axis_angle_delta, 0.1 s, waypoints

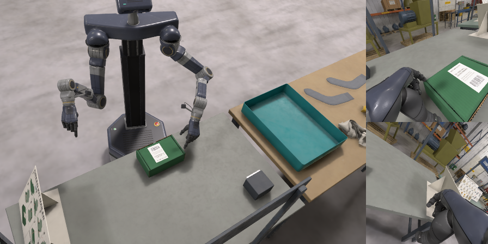R 510 -367 235, 21 0 -98, 98 1 21, 42, tips 15 8 124, 15 86 126, 7 44 74, -10 40 66, -21 39 60. L 578 209 113, 8 -48 -87, -100 0 -9, 61, tips 15 5 124, 15 -99 125, 6 -44 75, -10 -40 66, -22 -39 59. Base. Camera 1540 -150 1528, -60 21 -77, 22 97 9

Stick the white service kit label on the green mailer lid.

right position: 0.0 0.0 -0.1; rotation: 0.65 -0.50 -0.57 0.3; gripper: 4.1; thumb: 0.0 -0.1 0.0; index: 0.0 0.0 0.0; middle: 0.0 0.0 -0.1; ring: 0.0 0.0 0.0; little: 0.0 0.0 0.0
left position: -0.3 0.6 -1.6; rotation: -0.45 0.18 0.87 10.6; gripper: 6.1; thumb: 0.0 0.0 0.0; index: 0.0 0.0 0.0; middle: 0.0 0.0 0.0; ring: 0.0 0.0 -0.1; little: 0.0 0.0 0.0
base: 0.0 0.0 0.0
